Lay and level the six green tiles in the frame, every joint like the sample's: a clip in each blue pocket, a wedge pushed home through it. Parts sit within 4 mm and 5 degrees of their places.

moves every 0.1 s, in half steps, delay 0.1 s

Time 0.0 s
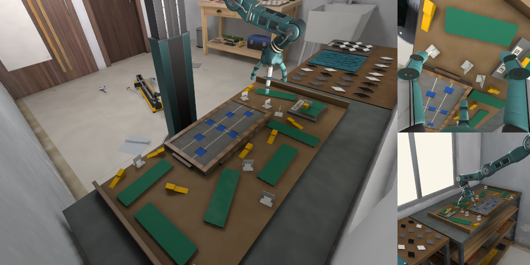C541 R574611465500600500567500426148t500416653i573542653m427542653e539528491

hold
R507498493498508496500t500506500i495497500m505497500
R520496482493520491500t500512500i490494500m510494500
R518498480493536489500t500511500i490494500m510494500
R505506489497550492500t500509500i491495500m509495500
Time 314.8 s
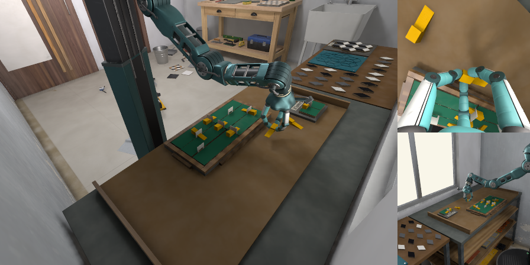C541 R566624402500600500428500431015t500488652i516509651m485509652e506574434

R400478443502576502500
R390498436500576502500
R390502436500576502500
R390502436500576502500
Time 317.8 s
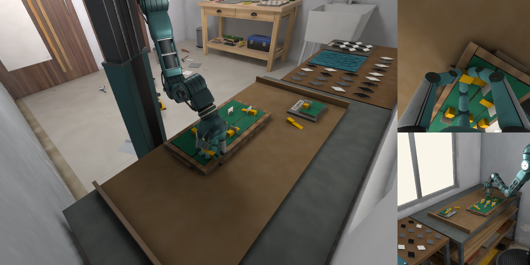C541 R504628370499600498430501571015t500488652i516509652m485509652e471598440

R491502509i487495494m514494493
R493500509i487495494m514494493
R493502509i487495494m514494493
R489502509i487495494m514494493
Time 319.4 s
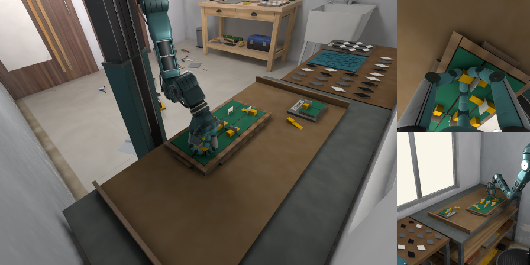C541 R498629376499600498429501571016t500487652i516509651m485509651e467601446

Ri486495493m514494493
Rt500510495i484494492m516493492
R504500496t500517490i476489485m524488485
R509498489t500520488i472486481m527486481
R511498489i472486482m528486481
Ri472487481m528486481
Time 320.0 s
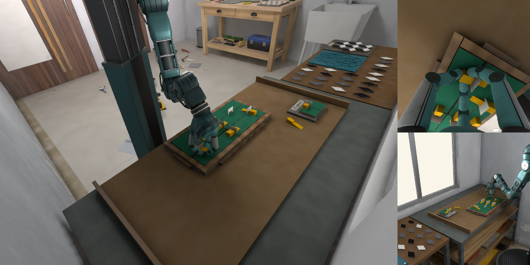C541 R499629376499600499430500571014t500489651i515509651m485508651e467601445

Ri473487481m528486481
Ri473487481m528486481
Ri473487481m528486481
Ri473487482m528486481
Ri473487482m528486481
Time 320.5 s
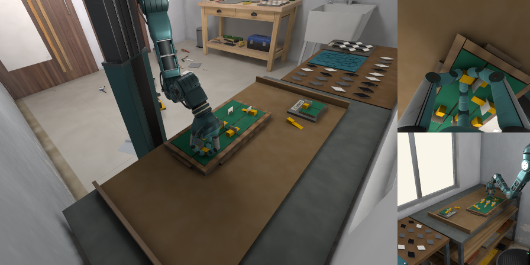C541 R500629375499600498430501571014t500489651i515509651m485508651e468600444

R502500498i472487482m528486481
R507498493i472487482m528486481
R513498489i472487482m528486481
R515498485t500518490i472487482m528486481
R515498485i472487482m528486481
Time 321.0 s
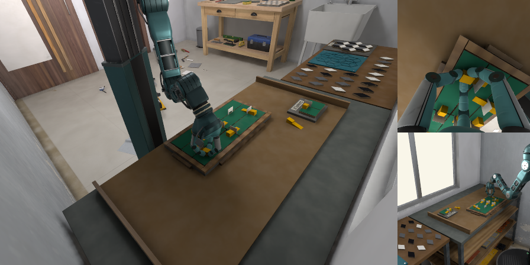C541 R501628374499600498430501571014t500489651i515509651m485508651e469600443

R515496485i472487482m528487481
R513498489i472487482m528487481
Ri472487482m528487481
Ri472487482m528487481
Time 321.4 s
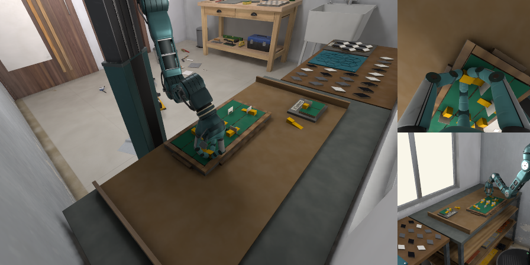C541 R503628371499600498430501571014t500489651i515509651m485508651e470598441

Ri472487482m528487481
Ri472487482m528487481
Ri472488482m528487481
Ri472488482m528487481
Ri472488482m528487481
Ri472488482m528487481
R498500502i472488482m528487481
R496500504502498500500i472488481m528487480
R493502507502498502500i472488481m528487480
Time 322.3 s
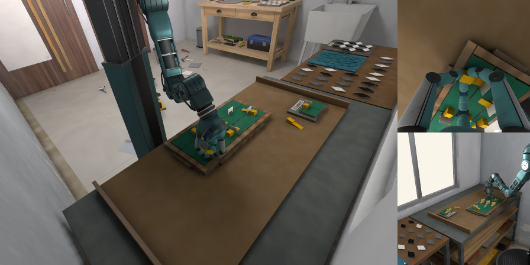C541 R504628371499600498430501571014t500489651i515509651m485508651e470598441

R491502509502498502500i472488482m528487481
R489502509i472488481m528487481
R489502509502498502500i471488481m528487481
R489502511i471488481m528487481
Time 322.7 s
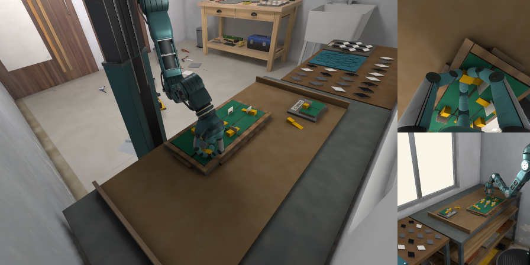C541 R502628372499600499429500570014t500489651i515509651m485508651e470598441

R489502511i471488481m529487481
R489500509i471488481m529487481
R489500509i471488481m529487481
R489500509i471488481m529487481
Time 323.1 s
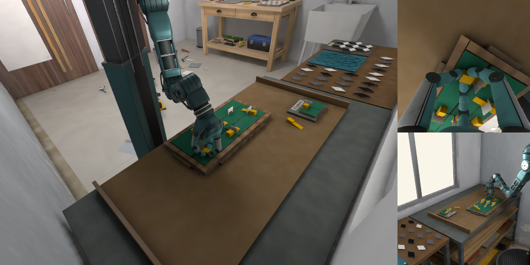C541 R501628374498600500428499569014t500489651i515509651m485508651e469599442

R489500511i471488481m529487481
R491500509i471488481m529487481
R493500507i471488481m529487481
Ri471488481m529487481
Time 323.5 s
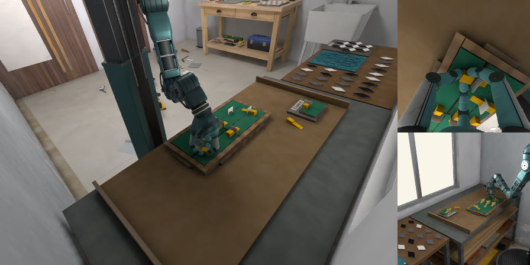C541 R499629376498600500428499570014t500489651i515509651m485508651e468600444

Ri471488481m529487481
Ri471488481m529487481
Ri471488481m529487481
R496498502i471488481m529487481
R496498504i471488481m529487480
Ri471488481m529487480
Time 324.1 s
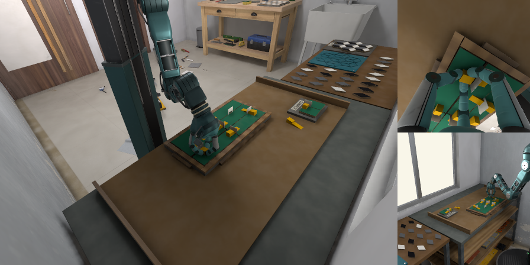C541 R499629376498600500428499570014t500489651i515509651m485508651e468600444

Ri471488481m529487480
Rt500517490i471488481m529488480
Ri471488481m529488480
Ri471488480m529488480
Ri471488480m529488480
Ri471488480m529488480
Ri471488480m529488480
R504498496i471488480m529488480
R511498489i471488480m529488480
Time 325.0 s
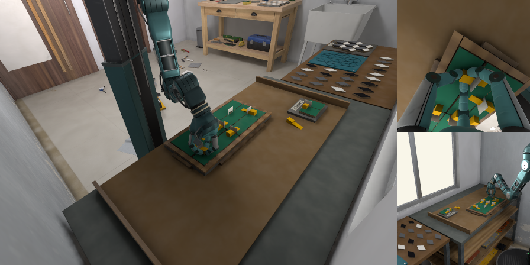C541 R498629376498600500428499570014t500489651i515509651m485508651e467600444

R511498489i471488480m529488480
Ri471488480m529488480
Ri471489481m530487480
Ri471489481m530487480
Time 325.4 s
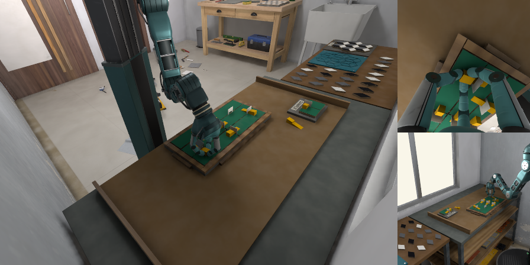C541 R500629375498600500428498570013t500489651i515509651m485508651e468600443

R502498500i471489481m530487480
Ri471489481m530488480
Ri471489481m530488480
R498500500t500516491i470489481m530488480
R496500502i470489481m530488480
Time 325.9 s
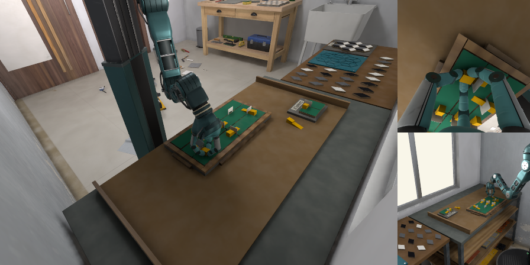C541 R500629375498600500428499569013t500489651i515509651m485508651e468600443

R494500505i470489481m530487480
R493500509i470489481m530488480
R493500507i470489481m530488480
Ri470489480m530488479
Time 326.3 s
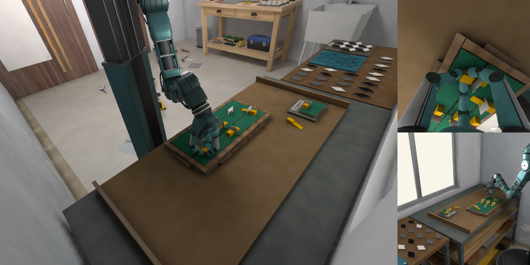C541 R499629376498600500428499570014t500489651i515509651m485508651e468600444

Ri470489480m530488479
Ri470489480m530488479
Ri470489480m530488479
Ri470489480m530488479
R496498504i470489480m530488479
Ri470489480m530488479
Ri470489480m530488479
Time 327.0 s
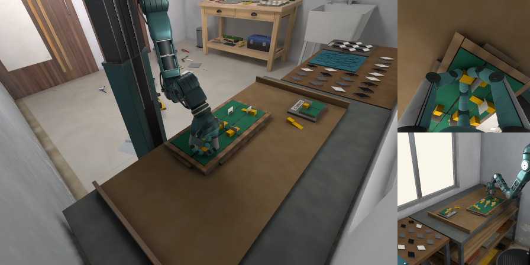C541 R499629376498600500428499570014t500489651i515509651m485508651e468600444

Ri470489480m530488479
Ri470489480m530488479
Ri470489480m530488479
R500500500i470489480m530488479
R504500498i470489480m530488479
R506498495i470489480m530488479
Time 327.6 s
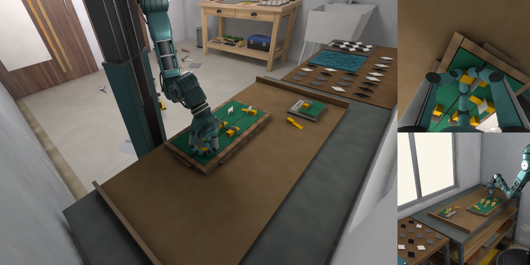C541 R499629376498600500428499570013t500489651i515509651m485508651e468600444

Ri470489480m531488479
Ri470489480m531488479
R502500500i470489480m531488479
Ri470489480m531488479
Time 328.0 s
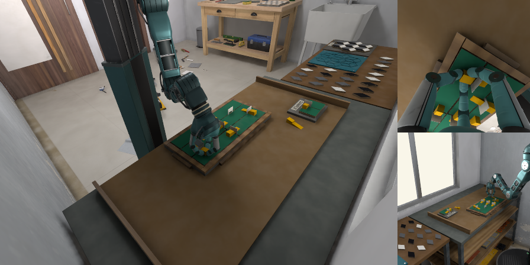C541 R499629375498600500428499570013t500489651i515509651m485508651e468600443

Rt500508496i483494491m517493491
Rt500501500i499500500m501500500
Rt500499500i501500500m499500500
Rt500499500i501501500m499501500
Rt500498499i501501499m499501499
R498500500t500497499i501501499m499501499
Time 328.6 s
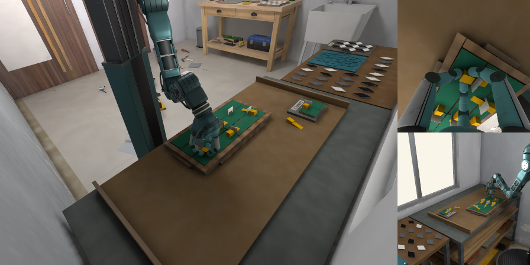C541 R499629375498600500428499569018t500487652i517510652m483510652e468600443

Rt500488500i508505500m492505500
Rt500483501i513508501m487507501
Rt500484501m488507501
Ri506503501m494504501
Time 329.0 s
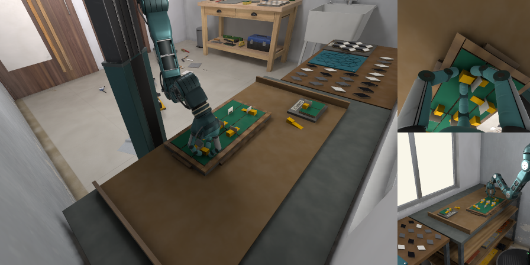C541 R499629375498600500428499569036t500476652i524514652m476514652e468600443

hold
Rt500498500
hold
R500498500
R500494500
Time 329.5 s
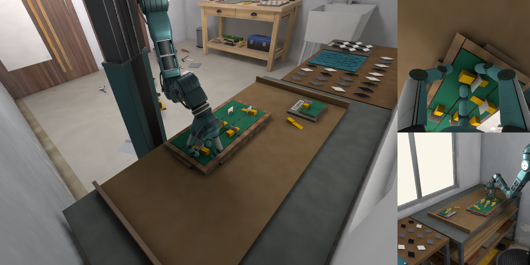C541 R499629375498600500428499569052t500466652i530517652m470517653e468600443

R500488500
R500482500
R502476500
R508470503500498500500
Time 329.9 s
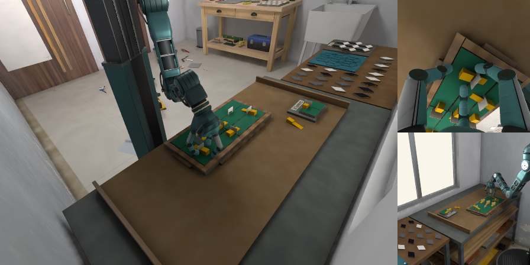C541 R499626375498600500428499570052t500466652i530517652m470517653e468599443

R521464510500492500500
R547468526500484500500
R580480541500476500500
R605492555500470500500
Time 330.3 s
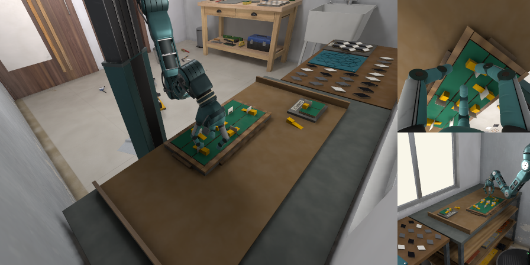C541 R506620379498600500423499564052t500466652i530517652m470517653e471598441

R616498560502466500500
R620502563502464500500
R622502563502464498500
R622500561500466498500
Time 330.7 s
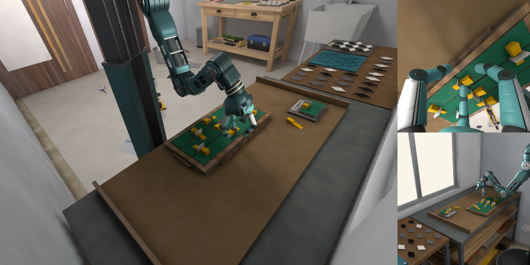C541 R526619389498600500411498546052t500466652i530517652m470517653e481597444

R620498561500466498500
R620500563502464498500
R620500563502464498500
R620500561500466498500
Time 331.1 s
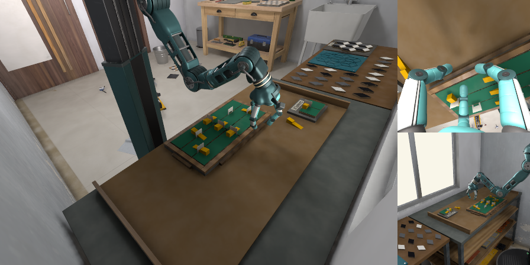C541 R555619404498600500402498519052t500466652i530517652m470517653e493592446

R620500561500466498500
R618500559502466498500
R610500556502468498500
R591504546500474496500
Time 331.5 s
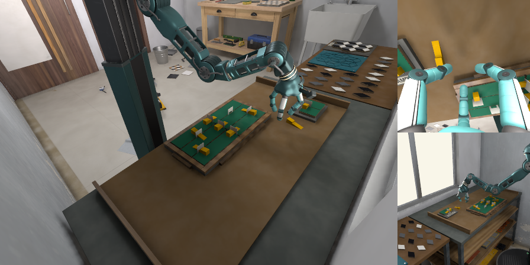C541 R576619415498600500400498498052t500466652i530517652m470517653e507583448

R563514532500482496500
R534516517500490498500
R513508505500496498500
hold
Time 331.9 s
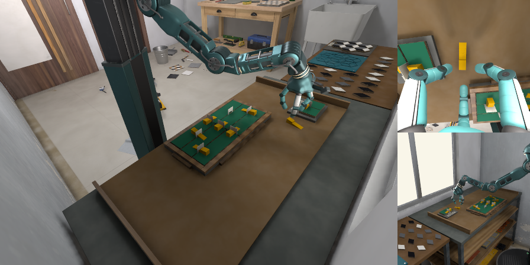C541 R591622423499600500401499484052t500466652i530517652m470517653e516576450

hold
hold
hold
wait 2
R498518504500502500500t500504500i496498500m504497500
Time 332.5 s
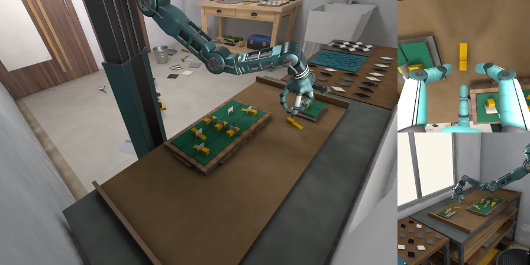C541 R591622422500600500401500483052t500466652i530517652m470517653e516576450

R499534506500504500500
R499546506t500504501i496498500m505497500
R500544502500502500500t500504501i496498500m505497500
R500544500t500504500i496498500m505497500
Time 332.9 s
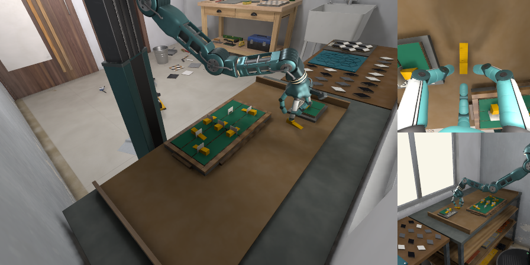C541 R590628423500600500401500485043t500470653i526515652m475515653e515577451

R500538500t500506500i496498500m505497500
R500524500t500506500i496498500m505497500
Rt500505500i496498500m505497500
Rt500506500i496497500m505497500
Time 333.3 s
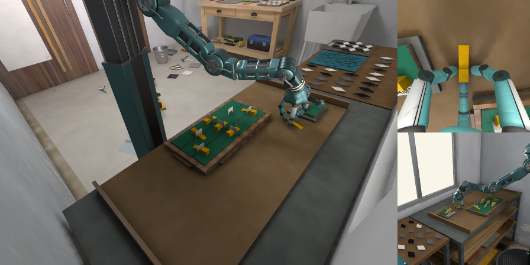C541 R591635423500600500401500486030t500477653i521512652m481511653e514578451

Rt500506500i496497500m505497500
Rt500505500i496497500m505497500
Rt500506500i495497500m505497500
Rt500503498i496498498m504498498
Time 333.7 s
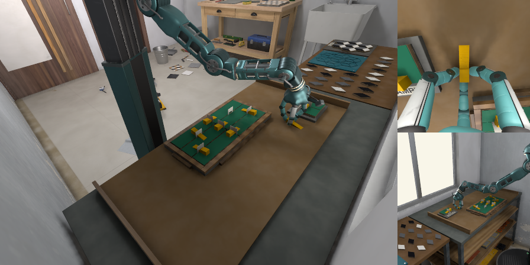C541 R591635423500600500401500486021t500482653i518510653m485509653e514578451

Rt500507496i491495495m509495494
Rt500511494i486492492m514492491
hold
R500496500
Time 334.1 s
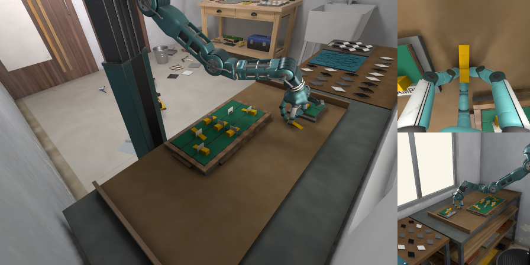C541 R590635423500600500401500486017t500483652i517510652m487508652e514578451

R498476500
R494450501
R478428506500498500500
R455422516500494500500
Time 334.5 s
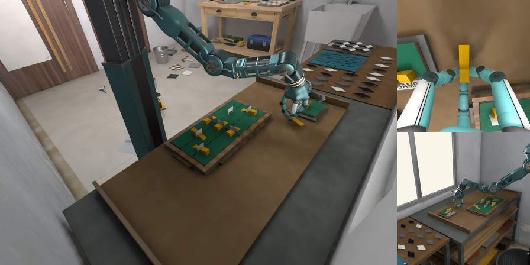C541 R590628424500600500401500485017t500483652i517510652m487508652e514578451

R420444527500494500500
R393476536500494500500
R377498539500494500500
R375500540500494500500
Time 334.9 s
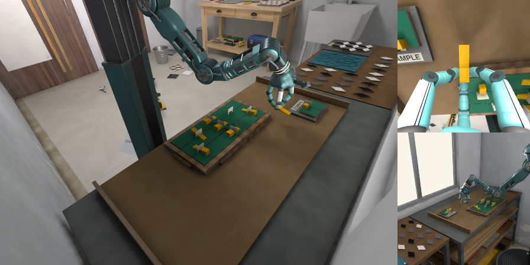C541 R573619429501600499402501481017t500483652i517510652m487508652e505588454

R375502540500494502500
R375502542500494502500
R375504542500494502500
R377502541500494502500
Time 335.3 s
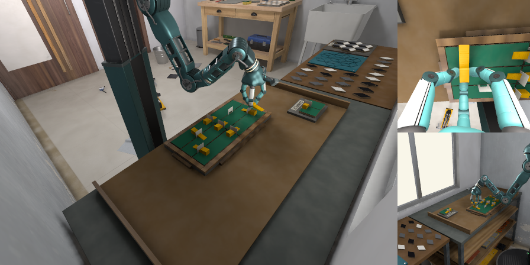C541 R547619437502600498403502477017t500483652i517510652m487508652e487601461

R385502537500494502500
R399502533500494502500
R420502527
R442502519500496502500
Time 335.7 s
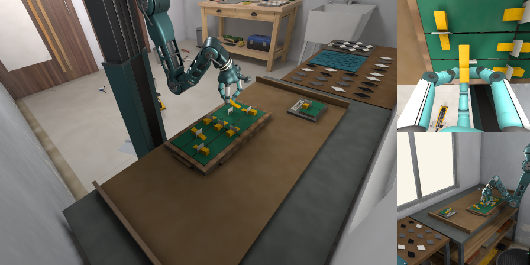C541 R525619445502600498404502474017t500483652i517510652m487508652e470607469

R469502509
R488502503
hold
hold
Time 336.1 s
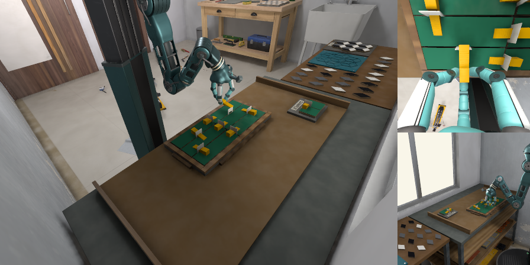C541 R519619447502600498404501472017t500483652i517510652m487508652e465609473

Ri487491493m512493494
hold
hold
R491502511500502500500
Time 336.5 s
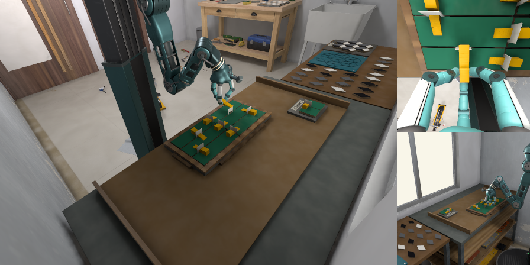C541 R519619447502600498404501472017t500483652i516510652m487508652e465609473

R482506522
R480516524502502500500i487491493
R485528515i487491493
R493534507i487491493
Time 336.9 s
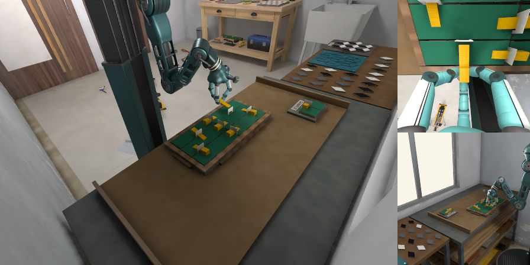C541 R516622450502600499404501474017t500483652i516510652m487508652e461609476

R500532500i487491493
R502520498i487491493
Ri487491493
Ri487491493
